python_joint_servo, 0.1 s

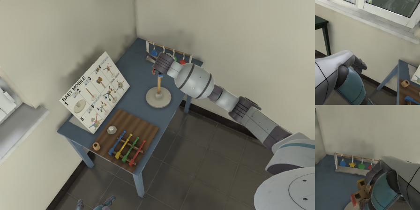R joints 55 35 -27 88 6 -100 102, 823 -444 280, 34 4 -94, 9 -100 -1, 46, tips 21 24 153, 33 89 154, 9 91 154. L joints 3 29 -1 135 13 -73 90, 547 262 223, 43 -54 -72, -63 -75 19, 119, tips 21 14 152, 30 -130 154, 6 -130 154. Torso joints 528. Base. Camera 248 224 1251, 36 -41 -84, -73 -68 2
right.servo_j([0.962, 0.613, -0.465, 1.544, 0.099, -1.748, 1.787])
right.gripper.move(0.046)
right.move_thumb(0.021, 0.024, 0.153)
right.move_index(0.033, 0.089, 0.154)
right.move_middle(0.009, 0.091, 0.154)
left.servo_j([0.051, 0.512, -0.011, 2.351, 0.234, -1.275, 1.572])
left.gripper.move(0.119)
left.move_thumb(0.021, 0.014, 0.152)
left.move_index(0.030, -0.130, 0.154)
left.move_middle(0.006, -0.130, 0.154)
torso.move(0.528)
base.move(0.000, 0.000, 0.000)

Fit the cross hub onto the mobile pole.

right.servo_j([0.962, 0.613, -0.465, 1.543, 0.099, -1.748, 1.787])
right.gripper.move(0.044)
right.move_thumb(0.021, 0.023, 0.153)
right.move_index(0.033, 0.090, 0.154)
right.move_middle(0.009, 0.092, 0.154)
left.servo_j([0.052, 0.512, -0.012, 2.350, 0.234, -1.276, 1.572])
left.move_thumb(0.021, 0.013, 0.152)
